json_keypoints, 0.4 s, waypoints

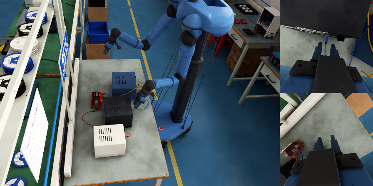R 639 -130 269, 34 -19 -92, -49 -87 0, 30. L 434 354 97, 39 1 -92, 3 -100 0, 30. Base. Camera 690 1509 1352, -17 -71 -69, -98 15 9
{"right": {"points": [597.7, -107.4, 379.5, 650.8, -107.9, 269.0, 626.3, -151.9, 268.9]}, "left": {"points": [386.9, 352.8, 207.4, 434.8, 329.0, 97.1, 433.5, 379.3, 97.1]}, "base": [0.0, 0.0, 0.000]}

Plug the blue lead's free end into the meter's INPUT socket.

{"right": {"points": [598.0, -107.2, 379.4, 651.1, -107.7, 268.9, 626.6, -151.7, 268.8]}, "left": {"points": [384.9, 352.6, 212.4, 432.6, 328.8, 102.0, 431.3, 379.0, 102.1]}, "base": [-0.2, 0.0, 0.000]}
